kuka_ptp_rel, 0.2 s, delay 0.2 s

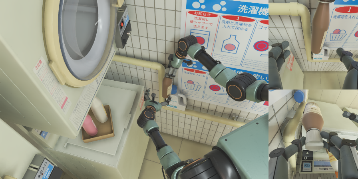R joints 53 -15 45 8 -84 -138, 693 -9 1072, 19 33 -92, -86 51 0, 28, tips 0 -23 145, 12 23 147, -12 22 146. L joints 13 -1 75 55 -49 20, 637 87 981, 64 -63 -44, -72 -70 -4, 108, tips 0 63 146, 12 -62 147, -12 -62 147. Torso joints 884. Camera -39 409 2141, 55 -16 -82, -43 -90 -12

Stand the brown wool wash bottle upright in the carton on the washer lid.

R: PTP_REL {A1 0.19, A2 0.01, A3 -0.43, A4 0.15, A5 0.22, A6 -0.12}
R: GRIP(13.7)
L: PTP_REL {A1 0.13, A2 0.04, A3 -0.20, A4 0.08, A5 0.02, A6 -0.05}
